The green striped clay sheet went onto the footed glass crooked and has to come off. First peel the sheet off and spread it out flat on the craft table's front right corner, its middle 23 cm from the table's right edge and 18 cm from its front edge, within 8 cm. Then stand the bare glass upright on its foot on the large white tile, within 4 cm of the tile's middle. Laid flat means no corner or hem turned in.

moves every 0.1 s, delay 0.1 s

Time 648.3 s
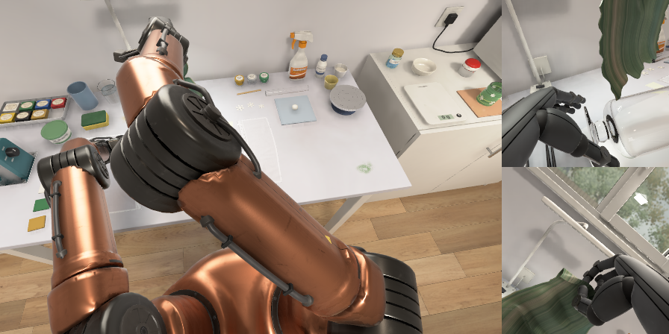C560 R444597396472587541492455589000t516535589i517546591m505538553r492536547e482550284 L415686387566573517510514402080t513511603i518411604m503410605r489410602e415605308

hold
hold
hold
hold
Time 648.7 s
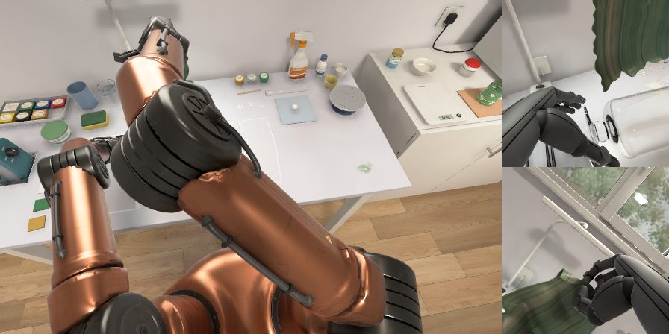C560 R444597396472587541492455589000t516535589i517546591m505538553r492536547e482550284 L415686387566573517510514402080t513511603i518411604m503410605r489410602e415605308

hold
hold
hold
hold
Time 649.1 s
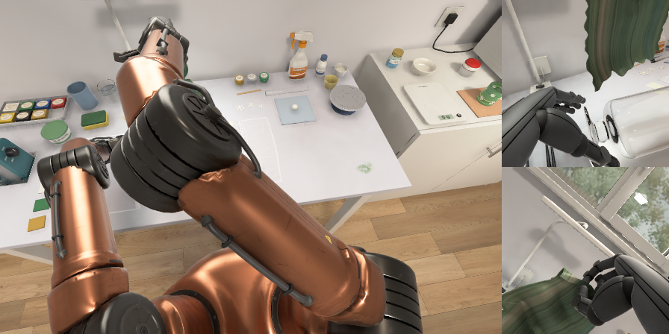C560 R444597396472587541492455589000t516535589i517546591m505538553r492536547e482550284 L415686387566573517510514402080t513511603i518411604m503410605r489410602e415605308

hold
hold
hold
hold
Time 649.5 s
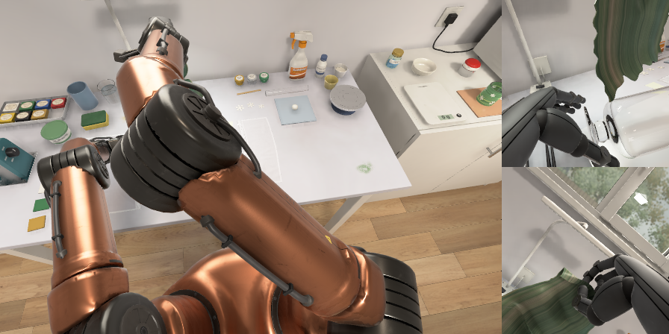C560 R444597396472587541492455589000t516535589i517546591m505538553r492536547e482550284 L415686387566573517510514402080t513511603i518411604m503410605r489410602e415605308

hold
hold
hold
hold
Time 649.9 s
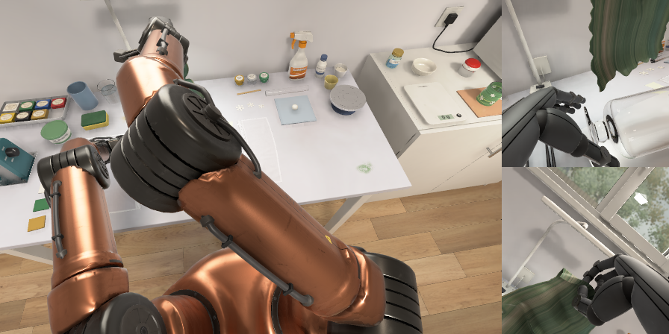C560 R444597396472587541492455589000t516535589i517546591m505538553r492536547e482550284 L415686387566573517510514402080t513511603i518411604m503410605r489410602e415605308

hold
hold
hold
hold
